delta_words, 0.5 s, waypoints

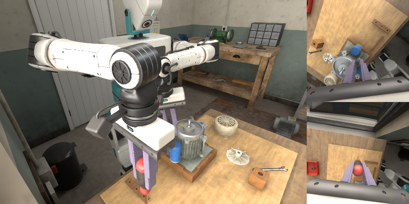R -28 337 255, 0 100 0, -70 0 71, 28. L 61 411 517, 20 98 7, -98 19 5, 18. Base. Camera 597, -1 49 87, 100 2 0

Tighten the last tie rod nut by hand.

R up 1 close 28 L right 0 tipnear 12 ccw 61 tipright 4 B500500500
